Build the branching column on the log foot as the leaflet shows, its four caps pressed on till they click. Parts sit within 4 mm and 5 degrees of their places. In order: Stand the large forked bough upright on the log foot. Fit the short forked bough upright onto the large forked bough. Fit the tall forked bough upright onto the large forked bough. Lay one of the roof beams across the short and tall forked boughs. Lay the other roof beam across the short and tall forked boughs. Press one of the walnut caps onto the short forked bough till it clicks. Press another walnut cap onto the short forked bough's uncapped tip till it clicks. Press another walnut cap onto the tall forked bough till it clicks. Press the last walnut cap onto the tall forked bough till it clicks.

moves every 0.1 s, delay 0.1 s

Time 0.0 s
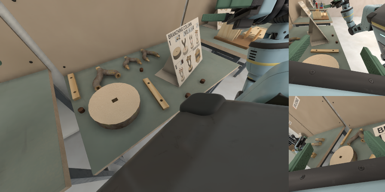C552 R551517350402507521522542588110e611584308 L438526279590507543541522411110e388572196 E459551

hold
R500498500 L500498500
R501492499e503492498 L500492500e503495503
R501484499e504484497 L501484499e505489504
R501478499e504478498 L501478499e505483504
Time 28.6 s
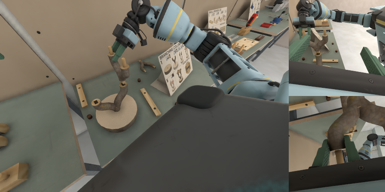C552 R464556348440565455560500420031e566545346 L432527286590507543541521411110e388575205 E459551

R500505499
R500505500499500500500
R500505501
R500505500
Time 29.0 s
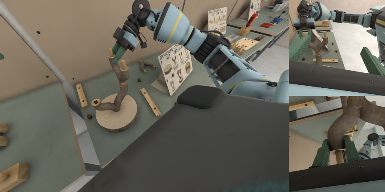C552 R464559348439565454559499420031e566546346 L432527286590507543541521411110e388575205 E459551

R500506500
R500506500
R500505500
R500505500
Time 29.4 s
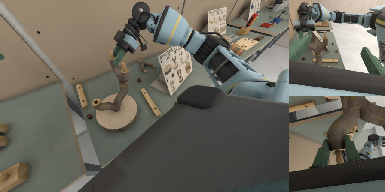C552 R464561348439565454559499420031e567547346 L432527286590507543541521411110e388575205 E459551

R500505500
R500505500
R500505500
R500505500
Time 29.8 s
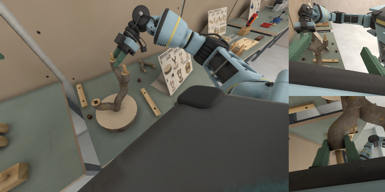C552 R464564348439565454559499420031e567548346 L432527286590507543541521411110e388575205 E459551

R500505500
R500505499
R500500500
hold
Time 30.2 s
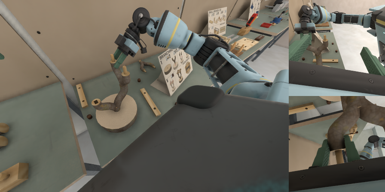C552 R464564348439564454559499420031e567549346 L432527286590507543541521411110e388576205 E459551

hold
hold
hold
hold
R500500499500500500519 L494499500496494500500
